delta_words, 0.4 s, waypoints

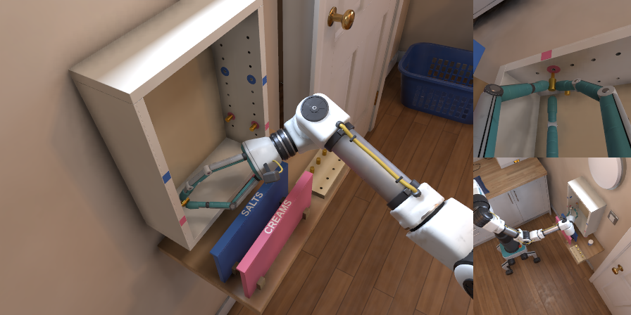R -156 565 439, -90 32 -29, -43 -63 65, 15, tips 0 -12 200, 9 6 199, -16 10 200. Base. Camera 759, -7 72 69, 99 10 0

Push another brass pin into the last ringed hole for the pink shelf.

R left 7 near 7 close 14t500506498i493492496m500500500 B500500500
